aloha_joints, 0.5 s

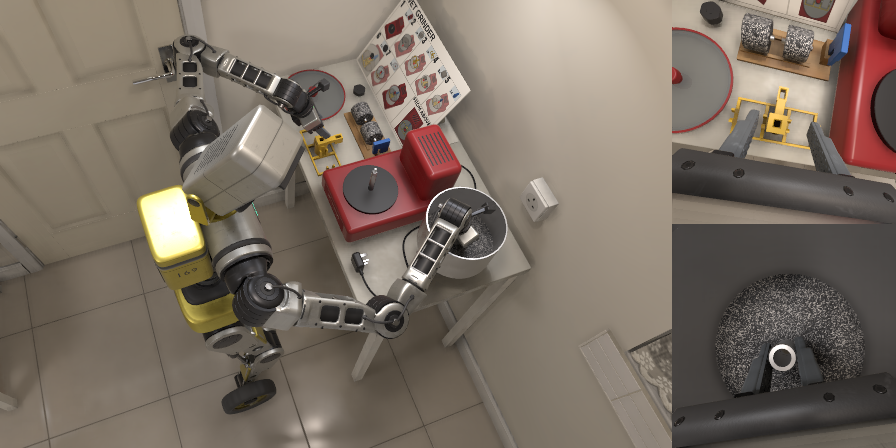R joints 66 24 -50 72 -131 88 23, 626 -172 148, 38 6 -92, 18 -98 1, 27. L joints 46 77 -53 131 -124 71 52, 421 293 137, 50 -3 -87, -5 -100 0, 60. Torso joints 469. Base. Camera -37 -620 1491, 24 39 -89, 92 -39 7
[0.811, 1.348, -0.928, 2.288, -2.158, 1.247, 0.900, 0.55, 1.149, 0.420, -0.878, 1.259, -2.289, 1.534, 0.404, 0.25, 0.469, 0.000, 0.000, 0.000]

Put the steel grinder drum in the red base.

[0.797, 1.348, -0.936, 2.290, -2.183, 1.245, 0.921, 0.55, 1.263, 0.494, -0.809, 1.604, -2.114, 1.819, 0.521, 0.16, 0.470, 0.000, 0.000, 0.000]
